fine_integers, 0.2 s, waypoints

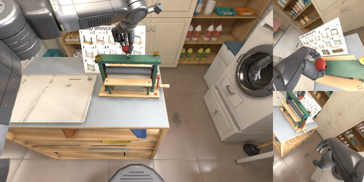R 336 -398 1161, 0 0 -100, 94 34 0, 33, tips 15 23 125, 24 70 126, 6 71 126, -10 40 66, -21 39 60. L 585 41 1128, 0 0 -100, -88 -47 0, 43, tips 15 -17 124, 24 -75 125, 6 -74 125, -10 -42 56, -22 -41 51. Base. Head 0 50. Camera 73 -3 1438, 64 0 -77, 0 -100 0
33622,-39800,116130,-17981,-25734,-2,3274,1512,2285,12470,2407,7038,12559,625,7080,12575,-1011,4026,6623,-2122,3897,5956,58507,4097,112782,26894,-16219,72,4264,1513,-1685,12410,2380,-7454,12523,564,-7445,12491,-990,-4201,5611,-2170,-4104,5096,0,0,0,-5,8733

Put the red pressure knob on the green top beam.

33599,-39846,116114,-17989,-25732,-13,3313,1517,2292,12471,2405,7041,12557,623,7084,12572,-1015,4032,6595,-2137,3941,5915,58486,4065,112287,26757,-16456,53,2768,1610,-3660,11973,2260,-6313,12323,546,-6401,12210,-1040,-4153,5669,-2097,-4024,5162,-8,-7,2,-3,8727
